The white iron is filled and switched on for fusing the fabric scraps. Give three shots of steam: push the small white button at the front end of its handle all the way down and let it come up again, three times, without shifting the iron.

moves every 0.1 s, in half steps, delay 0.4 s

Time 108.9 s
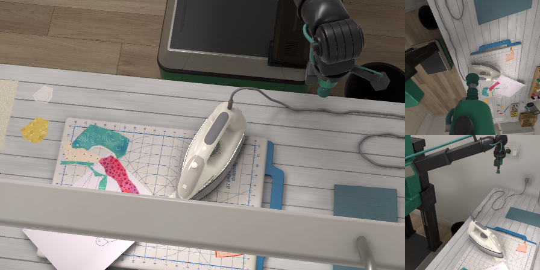C567 R555795400500600500489500401040e550756423

hold
R482506495
R458516488
R430528477
R414536473
R404542471
R400544470
R397548467
R401550468
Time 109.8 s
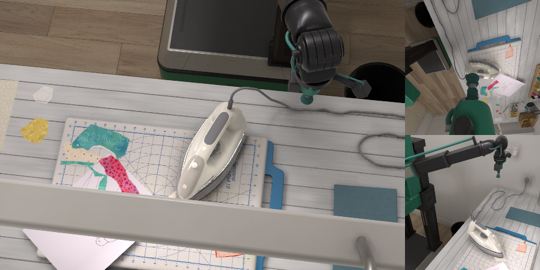C567 R543800396500600500489500401040e538760419

R404552471
R406556472
R406560470
R408568471
R418572475
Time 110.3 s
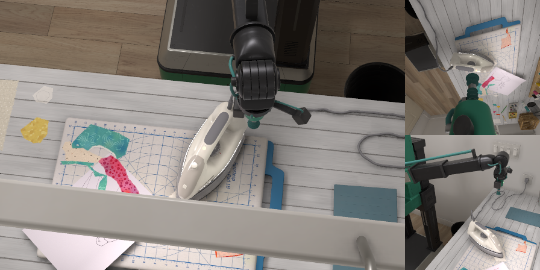C567 R517813388500600500489500401040e516771412

R425580477
R439582481
R456580487
R477564493
R490546498
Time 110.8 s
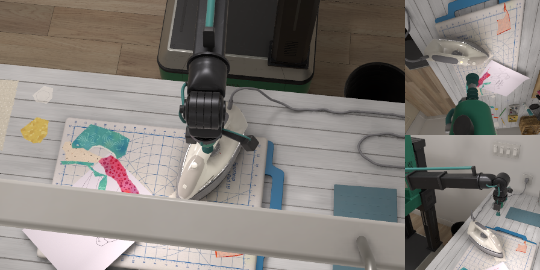C567 R494831382500600500489500401040e496787406

R496528500
R498510499
hold
hold
hold
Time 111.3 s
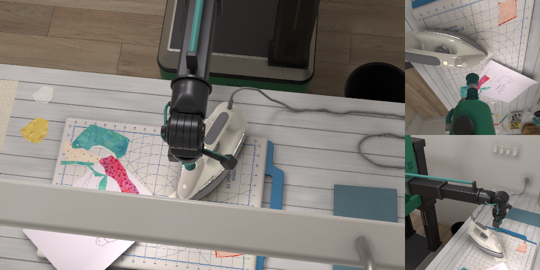C567 R488846380500600500489500401040e490800404

R501514509
R501530513
R501540513
R501540509
R500532504
R499528502
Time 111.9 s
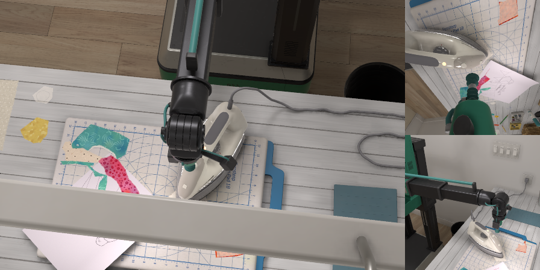C567 R488848381500600500489500401040e490803406

R500526500
R498526499
R499522497
R499522497
R499516497
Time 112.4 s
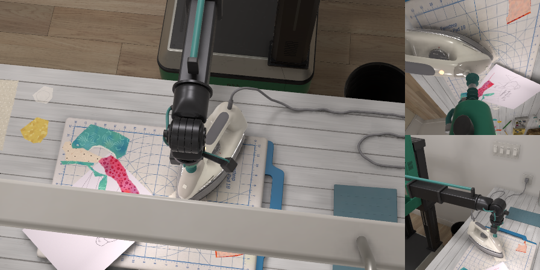C567 R488857382500600500489500401040e490811407

R500510500
hold
hold
R501504503
hold
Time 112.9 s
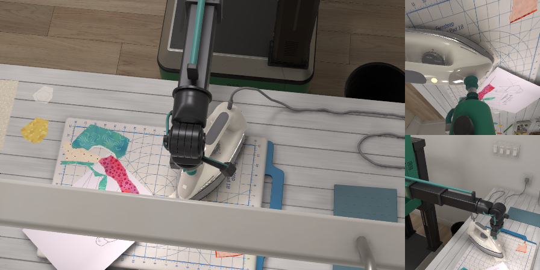C567 R487862381500600500489500401040e490814406

R501502503
R503492503
R502480505
R502474505
R500476504
R500494500
R500516500
R499530497
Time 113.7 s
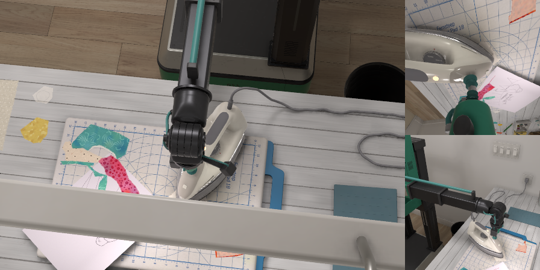C567 R488859382500600500489500401040e490811407

R499528497
R499520497
R500510500
R503494503
R504480506
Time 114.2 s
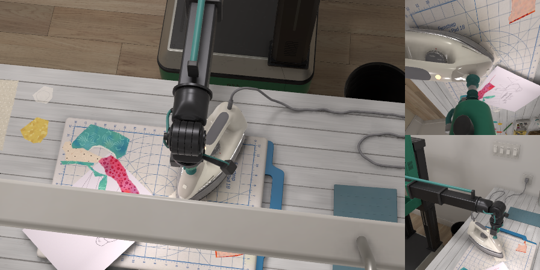C567 R488861382500600500489500401040e490814406

R504474506
R502476505
R499494502
R498516499
R499528497
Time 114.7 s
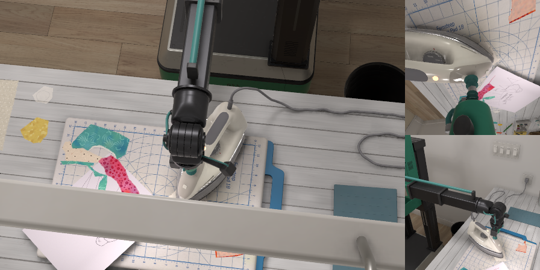C567 R488859382500600500489500401040e490811407

R499528497
R499518497
hold
hold
hold
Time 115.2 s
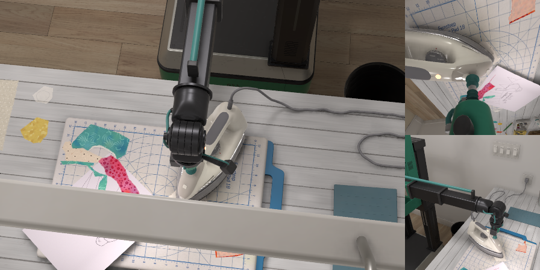C567 R488860382500600500489500401040e490814407

R503492503
R504476506
R502456505
R501438503
R500418500
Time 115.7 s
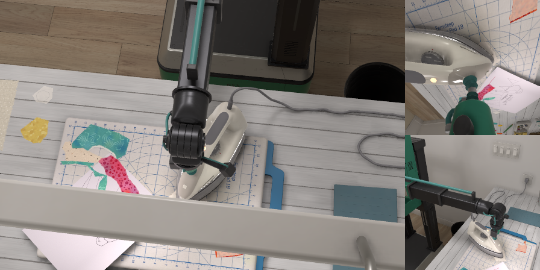C567 R487861381500600500489500401040e490814406

R500406500
R500404500
R499416502
R500438500
R500456500
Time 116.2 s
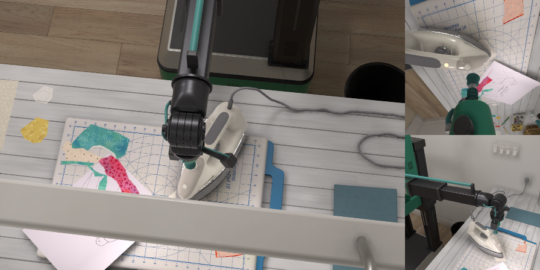C567 R488844382500600500489500401040e490798407

R500478500
hold
hold
hold
hold
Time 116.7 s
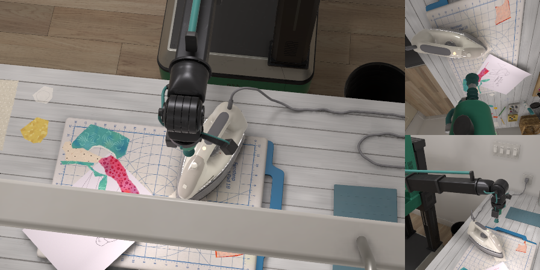C567 R488829382500600500489500401040e490785407

hold
hold
hold
hold
hold
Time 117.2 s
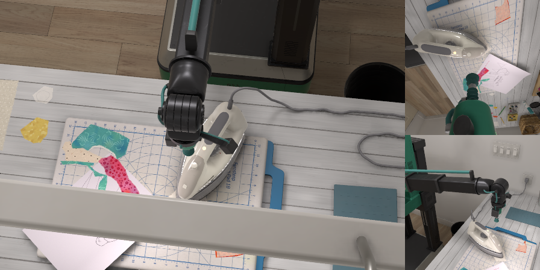C567 R488829382500600500489500401040e490785407

hold
hold
hold
hold
hold
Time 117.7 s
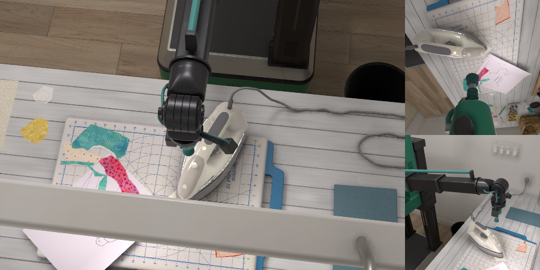C567 R488829382500600500489500401040e490785407

done
